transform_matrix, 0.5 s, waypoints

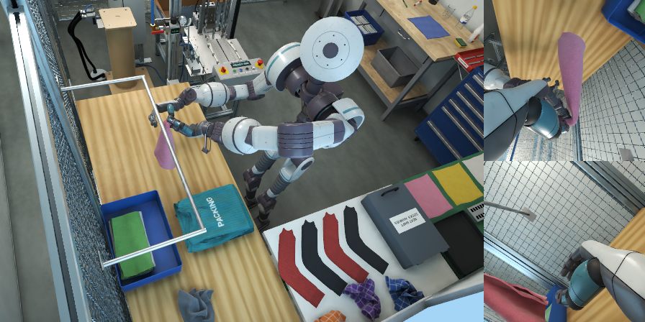R 597 -351 230, 52 86 -4, 86 -51 2, 32, tips 21 32 153, 30 85 154, 6 85 154. L 620 -194 435, 71 -67 20, 16 43 89, 0, tips 19 -51 152, 32 -64 155, 5 -57 153. Base. Camera 1042 704 1669, -41 -39 -82, -85 49 19
right matrix: 0.001 0.857 0.515 0.597 0.046 -0.515 0.856 -0.351 0.999 0.023 -0.040 0.230; gripper: 0.032; thumb: 0.021 0.032 0.153; index: 0.030 0.085 0.154; middle: 0.006 0.085 0.154
left matrix: 0.684 0.159 0.712 0.620 0.600 0.432 -0.673 -0.194 -0.414 0.888 0.200 0.435; gripper: 0.000; thumb: 0.019 -0.051 0.152; index: 0.032 -0.064 0.155; middle: 0.005 -0.057 0.153
base: 0.000 0.000 0.000

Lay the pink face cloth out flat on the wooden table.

right matrix: -0.139 0.647 0.750 0.617 -0.037 -0.760 0.649 -0.273 0.990 0.063 0.129 0.209; gripper: 0.031; index: 0.030 0.083 0.155; middle: 0.006 0.083 0.154
left matrix: 0.685 0.158 0.711 0.620 0.600 0.432 -0.673 -0.193 -0.414 0.888 0.201 0.435; thumb: 0.025 -0.081 0.138; index: 0.028 -0.038 0.143; middle: 0.007 -0.050 0.148
